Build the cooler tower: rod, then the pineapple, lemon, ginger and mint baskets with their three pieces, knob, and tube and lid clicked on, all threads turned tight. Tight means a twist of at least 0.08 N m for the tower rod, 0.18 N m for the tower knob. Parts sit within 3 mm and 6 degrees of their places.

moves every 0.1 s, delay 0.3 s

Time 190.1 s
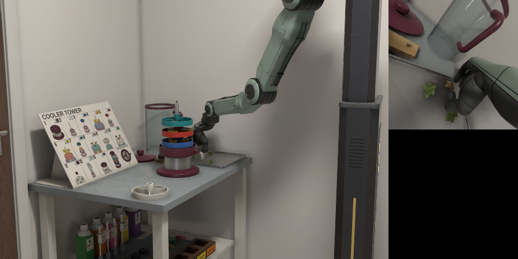C510 R500630859508598518440490580016t522532629i523581631m508552589r487548580e557549756

hold
hold
hold
R499500499
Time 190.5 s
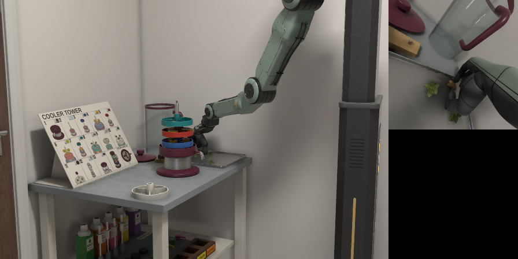C510 R500632859508598519440490580016t522532629i523581631m508552589r487548580e557549756

R498500499
R498500499
hold
hold
hold
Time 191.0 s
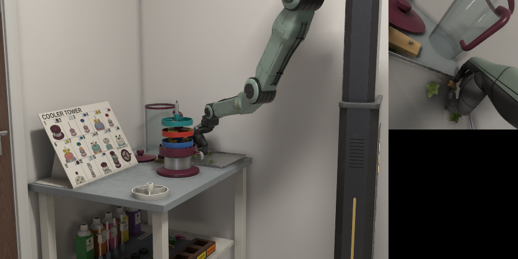C510 R500632858508598519440490580016t522532629i523581631m508552589r487548580e557549756

Rt500503500i500496500
Rt500505500i500495500
hold
Ri500495500
Ri500495500
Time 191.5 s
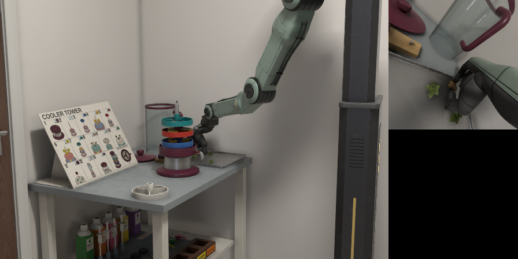C510 R499632858508598519440490580014t522533629i523580631m508552589r487548580e557549756

Rt500501500i501495500
Rt500502500i501495500
Rt500499500i500499500
Rt500501499i500498498m500500499r500500498
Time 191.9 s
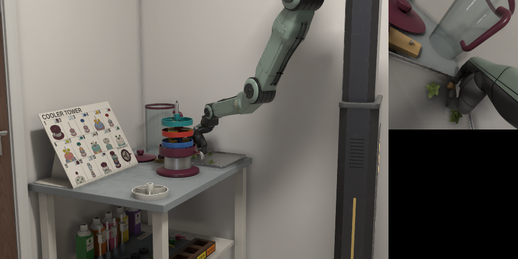C510 R499632858508598519440490580007t522537629i524574631m508552589r487548580e557549756

Rm500500496r500500496
Rt501503499i501497499
Rm500500496r500500496
R500496500m500500496
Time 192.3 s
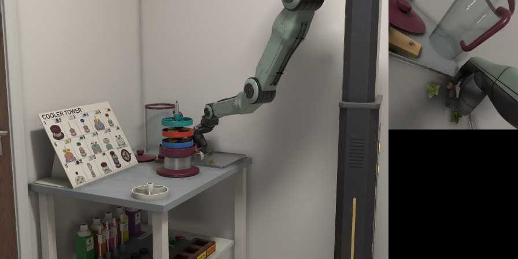C510 R499632858508598519440490580007t522536629i524572631m508552589r487548579e557549756

R500488500r500501497
R501481497
R503477493499502500500
R505474487499504500500
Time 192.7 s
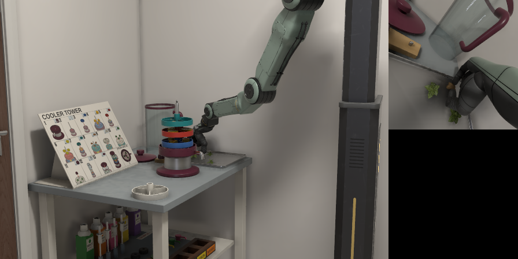C510 R499630858508598519440490580006t522537629i524572631m508552583r487548574e557549756

R506472481499505500500
R508472478499505500500
R508468474499506500500
R508464471498508500500
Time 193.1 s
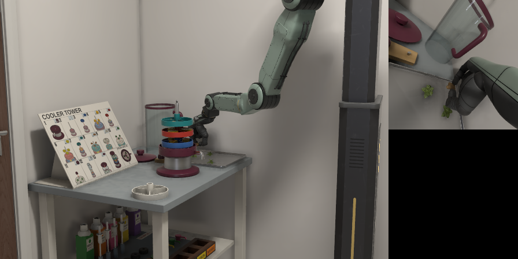C510 R501620854509598518443490582006t522537629i524572631m508552582r486549573e560553750

R507463469498509500500
R505463468498509499500
R501464467497510499500
R496466466497510500500
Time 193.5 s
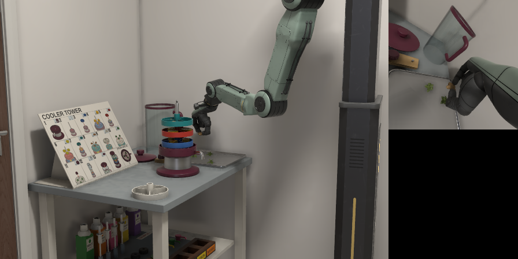C510 R505604842509598515453491588006t522537629i524572631m508552582r487549573e564559738

R491470464498510500500
R487474461498510499500
R485478458497510499500
R485481457497510500500
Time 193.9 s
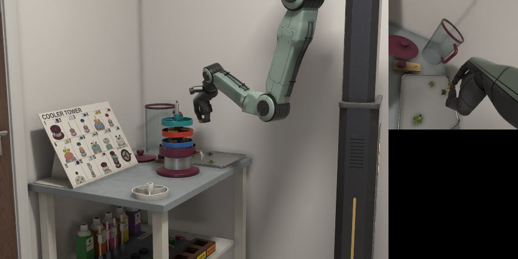C510 R505589827511599511466493594006t522537629i524572631m508552582r487549573e565561731

R485484456497509500500
R485486455498509500500
R485487455498508500500
R485489456498507500500
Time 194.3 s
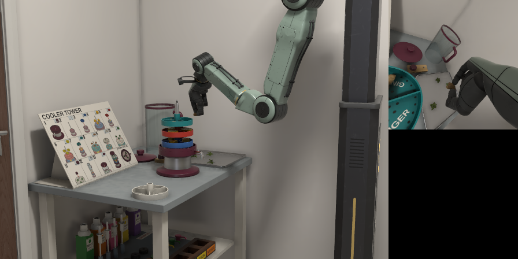C510 R499579808512599507481495598006t522537629i524572631m508552582r487549573e562562726

R487493462498506500500
R489497470498504500500
R493500483
R498501494499501500500
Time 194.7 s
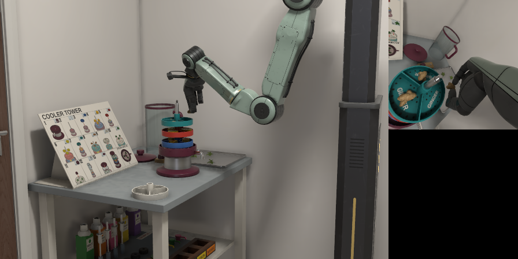C510 R494574788512599504492497600006t523537629i524572631m508552582r487549573e559562721

hold
hold
R495506500
R491512500
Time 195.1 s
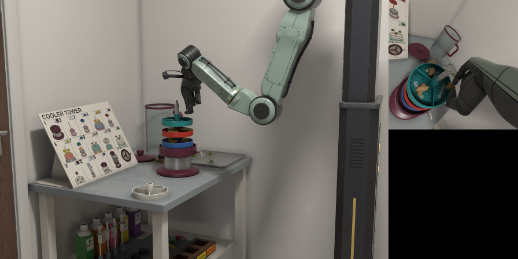C510 R492574781512599503496498600006t523537629i524572631m508552582r487549573e558562719

R493514500
R496514500
R498510500
R500504500500500500500
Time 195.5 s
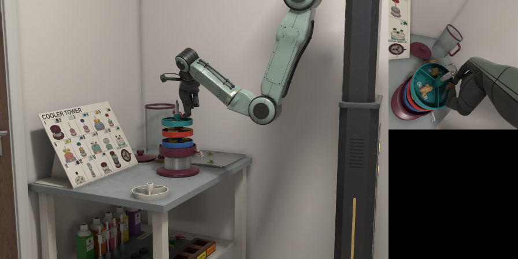C510 R489577781512599502496498600006t523537629i524572631m508552582r487549573e557562719

hold
hold
hold
Rt500501500i500498499
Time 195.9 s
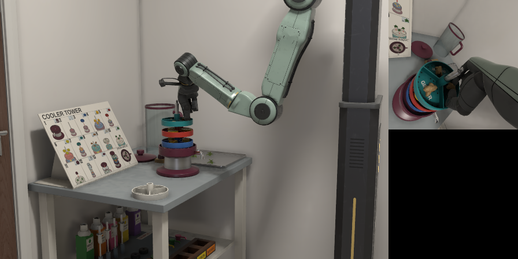C510 R489581781512599502496498600006t523537629i524572631m508552582r487549573e558562718

Rt499500500i500499500
Rt500499500i500501500
Rt500499500
Rt500498500i500502500
Ri500502500
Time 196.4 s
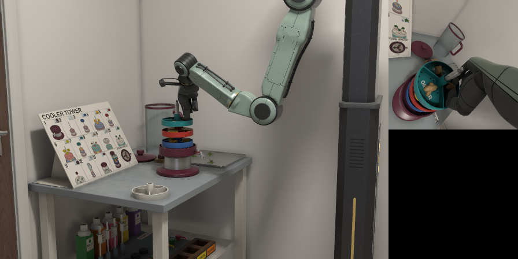C510 R489581781512599502496498600006t522537629i524572631m508552582r487549573e558562718

Rt500497500i499503500
Rt501499500i500503500
hold
Rt500501500i500502500
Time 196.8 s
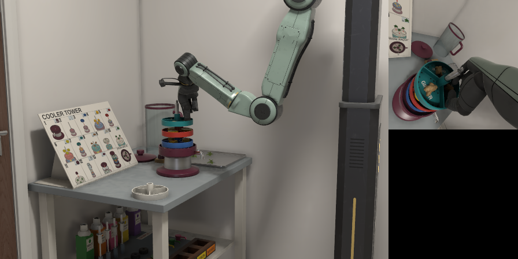C510 R489581781512599502496498600009t522535629i524574631m508552582r487549573e558562718

R500496500
R500488500
R500481499i500502500m500500502r500500502
R501478497499500502500i500501499m500500505r500499504
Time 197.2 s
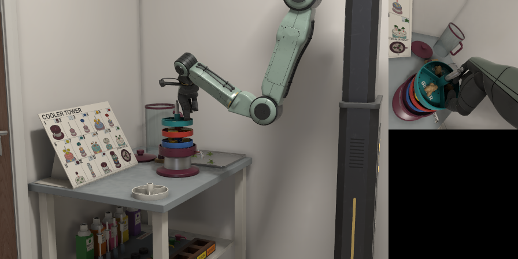C510 R489581781512599502495498600011t523534629i524577631m508552582r487549573e558562718

R504481493499499503500t500501500m500500506r500499505
R507487489499499503500r500499504
R506493489498499503500i499500500m500500503r500500503
R503497493
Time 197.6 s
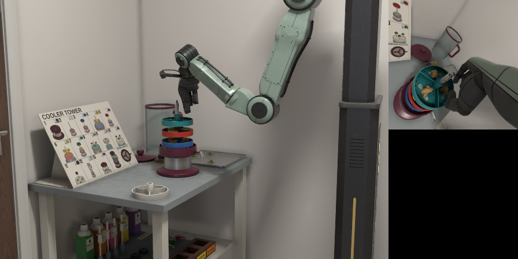C510 R489572780510600502495499600012t522534629i524578631m508552585r487549575e556561719

hold
Rr500500501
hold
hold
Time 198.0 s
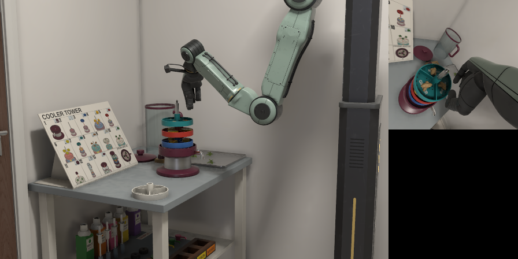C510 R491570776506600500494500600011t523535629i523578630m508552589r487548579e558562718

hold
Rt500499501i500501502
Rt500493509i498510512
Rt500478519i496528519
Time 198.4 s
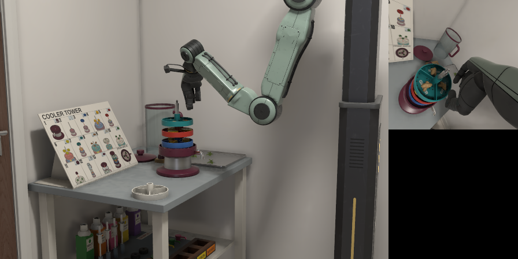C510 R491570776507600500494501600011t523535629i523578630m508552589r487548580e558562718

Rt500461518i497538515
Rt500465510i499533505
Rt498474501i501516500
Rt497488498i500508498
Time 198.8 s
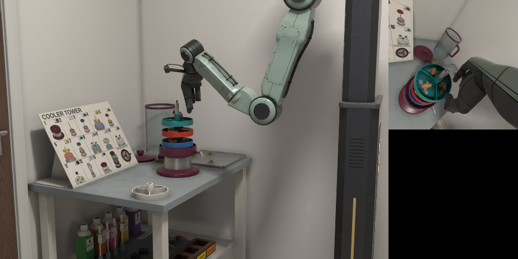C510 R491570776507600500494501600035t523521643i520598648m508552589r487548580e558562718

Ri500503499
Rt499498499
hold
Rt500499500
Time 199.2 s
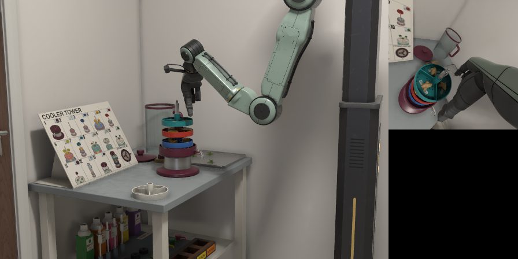C510 R491570776507600500494501600080t520488648i520623649m508552589r487548580e558562718

hold
hold
hold
R497498502500494500500t500501500i500499500
R495497504500487500500t500504501i500496500
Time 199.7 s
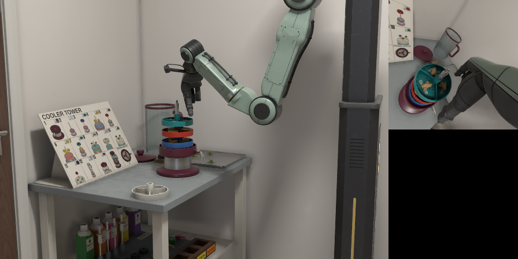C510 R491570776507600500494501600081t520486647i520621650m508552589r487548580e558562718

R494497506500481501500t500507501i500494500
R492496508500476502500t500509501i500494499
R492496508500474501500t500511500i500495498
R492496507500474501500t500511500i500494499
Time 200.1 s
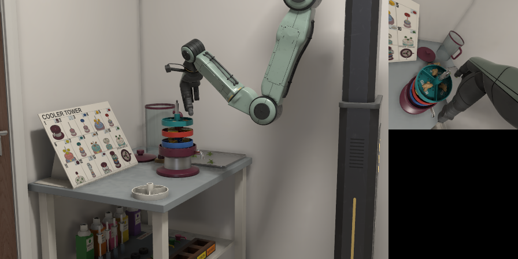C510 R490569777507600500484501599077t520488648i520616651m508552589r487548580e558562719

R492496507500473501500t500511500i500492500
R493497506499473501500t500511500i500490500
R493497506499473501500t500511500i500489500
R493497506499473502500t500511500i500489500
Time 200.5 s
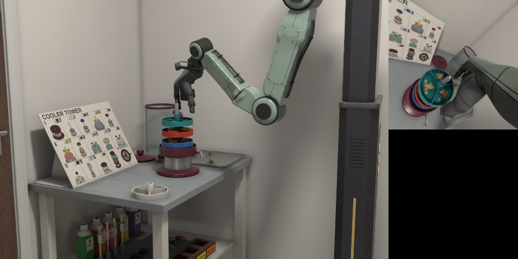C510 R486567781505600502448500586060t520501649i520609650m508552589r487548580e561562721

R493497506499474502500t500510500i500489500
R492497506499474501500t500510500i500489500
R491498505499473500500t500509500i500489500
R491499505499473500500t500509500i500495500
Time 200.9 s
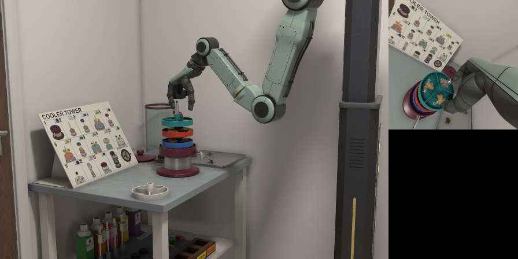C510 R482566783503600503417500556041t520514649i520596650m508552589r487548580e561561726

R491500505499474501500t500503500i500499500
R491501505499474501500t500507498i501491498m500500499r500500499
R491503505499474500500t500499500i500499500m499500500r501500500
R491505504498474500500t500502500i500499500r500500501
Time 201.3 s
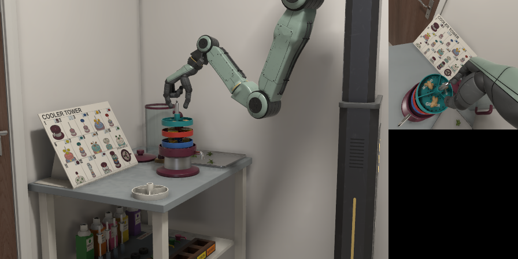C510 R478565786501600503402501518023t520526649i520584650m508552589r487548580e557558735

R491507504499474500500t500507499i500494499m500500499r500500499
R492508504499475500500t500500501i500501500m500500501r499500500
R495508503499480500500t500501500i500499500
R497507501500485500500t499497501i499505501
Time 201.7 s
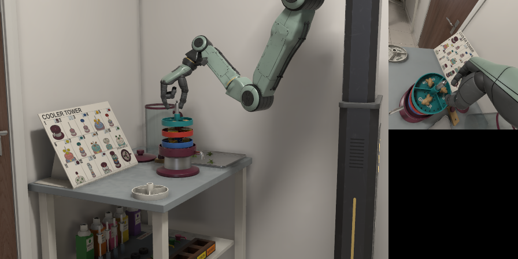C510 R474566788500600501403500477019t520528648i520581650m508552589r487548580e552553744

R499504500500492500500t500499500
R500501500
R500500500500500500500
hold
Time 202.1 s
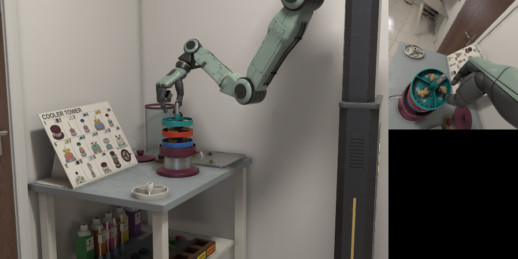C510 R472570789500600500415500447016t519531649i521580650m508552590r486548580e547548750

hold
R502508496
R504517493
R504518494
R502515497
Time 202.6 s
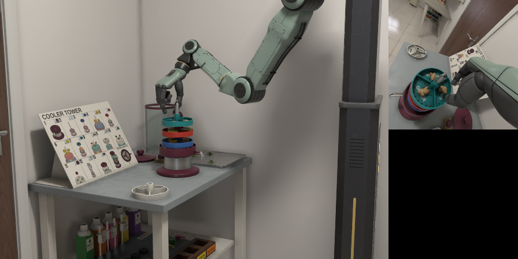C510 R471570789500600500416500445018t519530649i520582650m508552590r486548580e546548751

R500509500
hold
R500500500
hold
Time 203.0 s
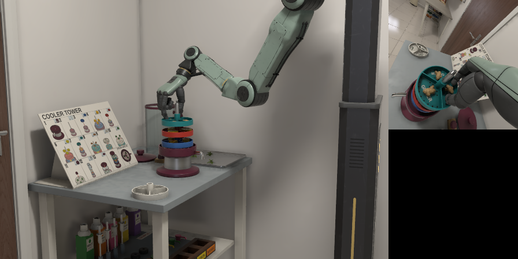C510 R473577787500600500416500445018t519530649i520582650m508552590r486548580e549550747

hold
hold
Rt500504500i500497500
Rt500505500i500495500
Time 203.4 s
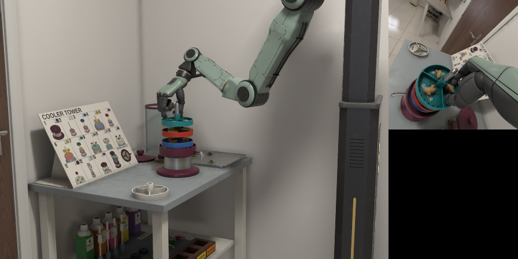C510 R473578787500600500416500445018t519530649i520582650m508552590r486548580e549551747

Rt500505500
Rt500504500i501495500
Rt500504500i501495500
Rt500504500
Rt500501500m500500499r500500499
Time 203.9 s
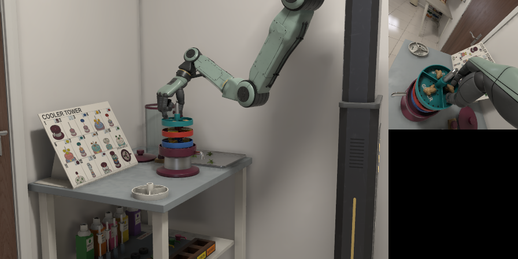C510 R473578787500600500416500445012t520534649i520578650m508552590r486548580e549551747

Rr501500500
Rt500501499i500498499r500500499
Rm500500498r500500499
Rr500500498
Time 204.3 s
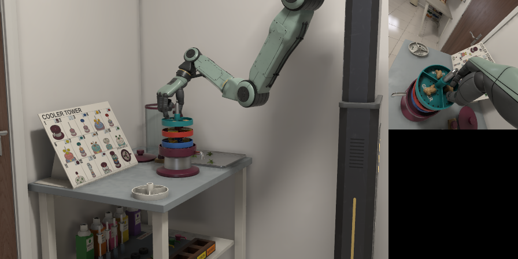C510 R473578787500600500416500445006t520538649i521574650m508552590r486548579e549551747

Ri500499500m500500498
Rm500500498
Rr500500499
Rt500501500
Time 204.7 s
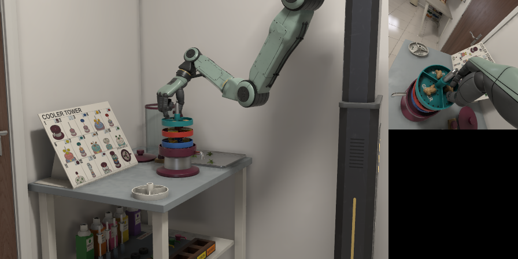C510 R473578787500600500416500445005t520538648i521573649m508552588r486548578e549551747

Rm500500501
Rt500499500i500501500r500500501
hold
Rt500498500i500502500
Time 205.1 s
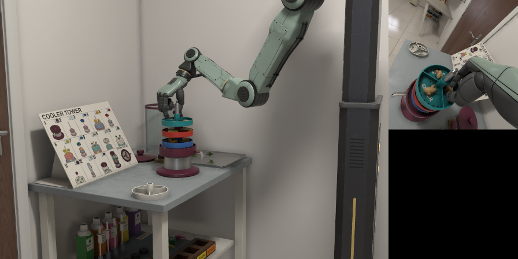C510 R473578787500600500416500445005t520538648i521573650m508552586r487548577e549551747

hold
Rt500497500i499504500
Rt500497500i499505500m500500501
Ri499505500r500500501
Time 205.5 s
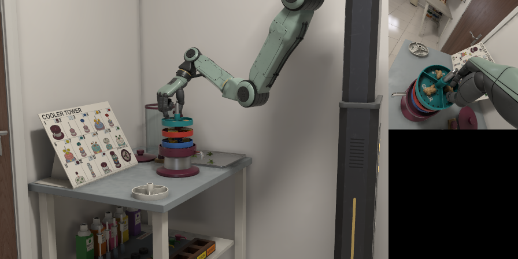C510 R473578787500600500416500445007t520536648i521574650m508552587r487548578e549551747

Rt500498500m500500502r500500502
R500498500
R500489500
R499477500500501500500
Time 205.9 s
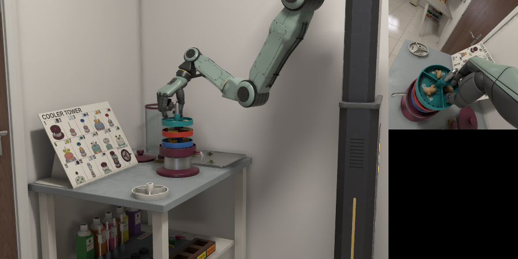C510 R473578787500600500416500445013t519534648i521579650m508553588r487548578e549551747

R496470498502509501500
R492467495505518502500
R490467491507523502500
R489469487507525502500
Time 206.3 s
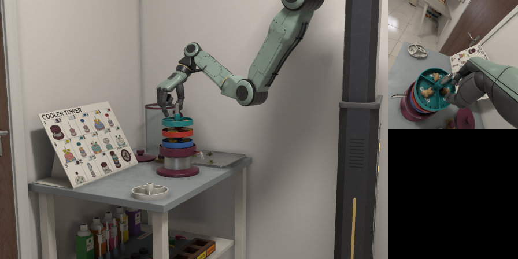C510 R472571787500600501415500448014t519533648i521580650m508553590r487548580e548550748

R491475481508526502500
R496484476508527501500
R502499474508527500500
R508512475508526499500
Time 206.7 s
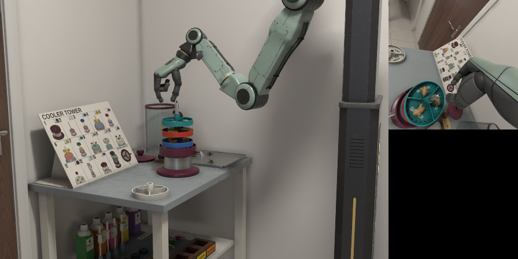C510 R468557783498599511402500481014t519533648i521580650m508553590r487548580e548552742

R511523480508526498500
R510529487508525497500
R506529493507520497500
R503525497505514498500
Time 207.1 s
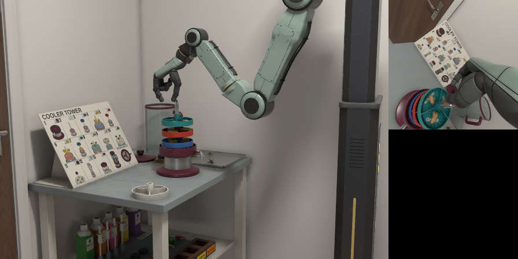C510 R470558772506597523403500523014t519533648i521580650m508553590r487548580e551558727

R501516500502508499500
R500507500
hold
hold
